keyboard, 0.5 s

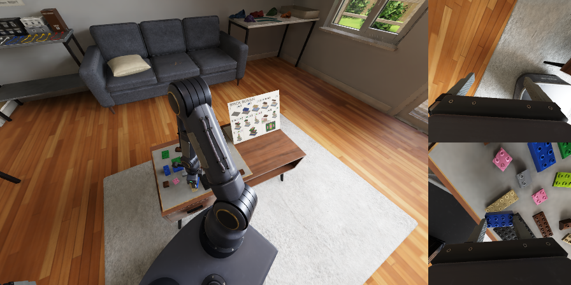R -103 744 342, -1 100 -1, 7 1 100, 56. L -626 646 -107, 0 100 0, 66 0 75, 110. Base. Head -49 50. Camera 1244, 0 77 64, 100 0 0

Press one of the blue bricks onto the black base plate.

R> d71 f4 w34 q27 x10
